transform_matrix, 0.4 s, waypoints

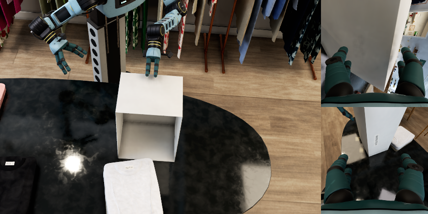R 274 -465 1124, 77 25 -59, 35 -93 6, 112, tips 19 -66 131, 19 66 131, -19 66 131, -19 -66 131. L 560 -245 1109, 59 -63 -50, 35 -36 86, 112, tips 19 66 131, 19 -66 131, -19 -66 131, -19 66 131. Camera 1410 -1075 2424, -42 45 -79, 68 73 6
right matrix: 0.533 0.351 0.770 0.274 0.250 -0.935 0.253 -0.465 0.808 0.058 -0.586 1.124; gripper: 0.112; thumb: 0.019 -0.066 0.131; index: 0.019 0.066 0.131; middle: -0.019 0.066 0.131; ring: -0.019 -0.066 0.131
left matrix: 0.725 0.354 0.591 0.560 0.689 -0.359 -0.630 -0.245 -0.011 0.864 -0.504 1.109; gripper: 0.112; thumb: 0.019 0.066 0.131; index: 0.019 -0.066 0.131; middle: -0.019 -0.066 0.131; ring: -0.019 0.066 0.131

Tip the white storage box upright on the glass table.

right matrix: 0.533 0.351 0.770 0.274 0.251 -0.934 0.253 -0.465 0.808 0.059 -0.586 1.124
left matrix: 0.742 0.350 0.571 0.582 0.670 -0.358 -0.651 -0.264 -0.023 0.866 -0.500 1.086
